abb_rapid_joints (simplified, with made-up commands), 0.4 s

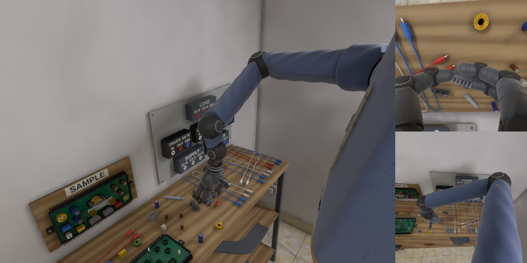R joints 88 29 -115 121 -70 -26 98, 610 -94 74, 19 -3 -98, 14 99 0, 18, tips 0 -25 159, 15 4 159, -15 27 160. Torso joints 838. Base. Camera 113 538 750, 60 -70 -40, -77 -63 -6
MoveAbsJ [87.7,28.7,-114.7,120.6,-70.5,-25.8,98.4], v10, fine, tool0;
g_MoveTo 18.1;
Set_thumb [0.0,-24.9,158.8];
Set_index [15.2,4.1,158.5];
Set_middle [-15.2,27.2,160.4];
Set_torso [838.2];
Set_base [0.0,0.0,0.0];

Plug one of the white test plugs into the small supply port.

MoveAbsJ [84.5,22.4,-115.9,118.0,-69.6,-28.1,102.3], v200, fine, tool0;
g_MoveTo 3.2;
Set_thumb [0.0,-20.7,157.1];
Set_index [15.2,4.6,158.8];
Set_middle [-15.2,22.0,158.7];
